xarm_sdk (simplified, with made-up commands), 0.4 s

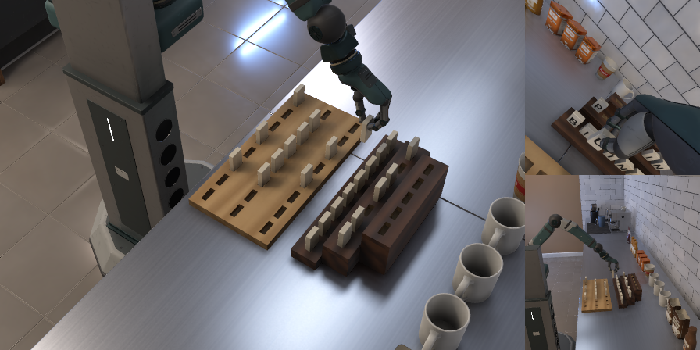R 31 -626 1005, -5 0 -100, -1 -100 0, 7, tips 15 34 124, 24 56 126, 6 57 125. Base. Camera -960 -1090 2099, 52 39 -76, 58 -81 -2
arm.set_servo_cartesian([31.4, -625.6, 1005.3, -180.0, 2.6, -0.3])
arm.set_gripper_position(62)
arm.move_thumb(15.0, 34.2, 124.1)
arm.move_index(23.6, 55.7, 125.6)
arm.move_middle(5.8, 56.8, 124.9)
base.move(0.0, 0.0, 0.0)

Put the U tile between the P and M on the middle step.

arm.set_servo_cartesian([21.9, -710.3, 992.6, -180.6, 2.9, -0.3])
arm.set_gripper_position(0)
arm.move_thumb(17.1, 48.9, 119.4)
arm.move_index(21.7, 46.4, 122.0)
arm.move_middle(5.7, 51.0, 122.3)
base.move(-0.1, 0.0, 0.0)
